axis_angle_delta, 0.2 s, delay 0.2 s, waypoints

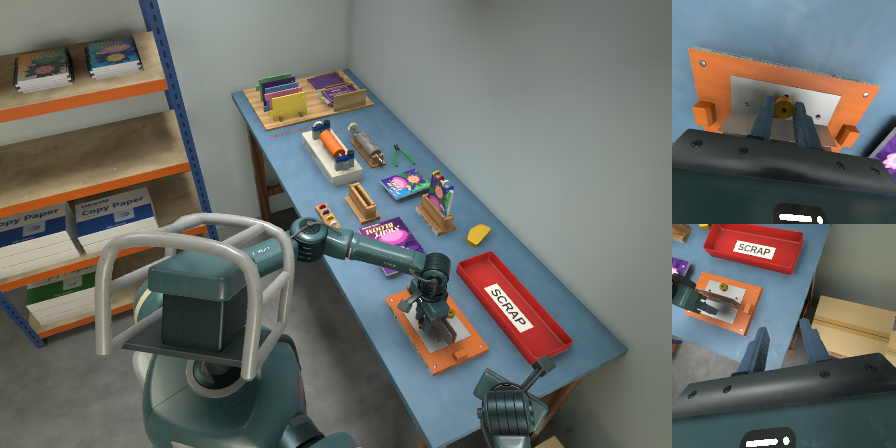R 460 -277 1058, 63 18 -76, 26 -97 -1, 40. L 548 1 874, -1 0 -100, 29 96 0, 25. Base. Camera -50 -375 1898, 45 55 -71, 78 -63 0

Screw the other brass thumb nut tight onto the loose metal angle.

right position: 0.0 0.0 0.0; rotation: -0.43 -0.56 0.71 0.5
left position: 0.1 -0.1 0.0; rotation: 0.00 0.00 1.00 46.4; gripper: 0.0
base: 0.0 0.0 0.0
